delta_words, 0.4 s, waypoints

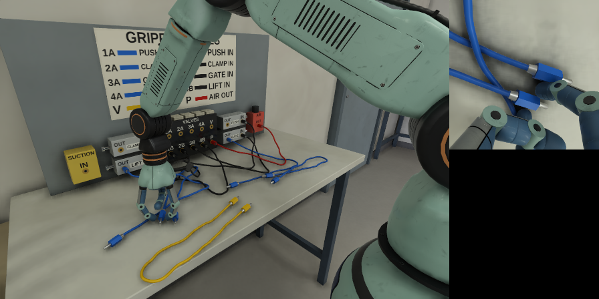R -175 398 528, 1 100 -8, 3 -8 -100, 33, tips 0 28 102, 20 11 146, -19 11 147. Base. Camera 413, 0 37 93, 100 1 0

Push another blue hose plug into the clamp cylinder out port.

R left 1 up 1 away 13 tipaway 0 close 1t500500500i500500500m500500500 B500500500
